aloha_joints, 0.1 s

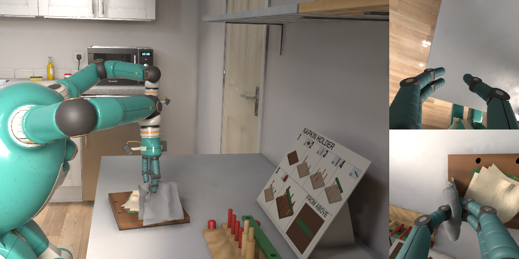R joints 115 97 -78 127 96 -93 -45, 422 -328 110, 4 -18 -98, -20 96 -18, 0, tips 0 -6 146, 12 10 147, -12 9 147. L joints 128 90 -88 112 -72 89 -26, 471 290 144, -1 0 -100, 26 -97 -1, 34, tips 0 26 146, 12 -25 147, -12 -25 146. Torso joints 358. Base. Camera 305 -1546 559, 19 96 -22, 98 -18 3
[2.239, 1.566, -1.540, 1.954, -1.261, 1.550, -0.452, 0.27, 0.000, 0.026, 0.146, 0.012, -0.025, 0.147, -0.012, -0.025, 0.146, 2.008, 1.685, -1.355, 2.220, 1.681, -1.616, -0.788, 0.00, 0.000, -0.006, 0.146, 0.012, 0.010, 0.147, -0.012, 0.009, 0.147, 0.358, 0.000, 0.000, 0.000]

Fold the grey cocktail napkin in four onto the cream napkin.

[2.239, 1.566, -1.540, 1.954, -1.261, 1.550, -0.452, 0.27, 0.000, 0.026, 0.145, 0.012, -0.025, 0.147, -0.012, -0.025, 0.146, 2.020, 1.619, -1.348, 2.259, 1.663, -1.652, -0.682, 0.00, 0.000, 0.014, 0.136, 0.012, -0.005, 0.140, -0.012, -0.007, 0.140, 0.358, 0.000, 0.000, 0.000]
